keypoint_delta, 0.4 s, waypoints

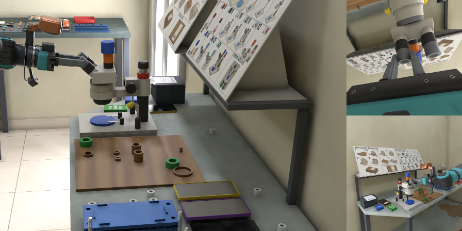R -266 408 1516, 97 12 19, -19 0 98, 29. Camera 637, 1 35 94, 100 -4 0

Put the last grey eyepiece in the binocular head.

R500500499503500490498500514
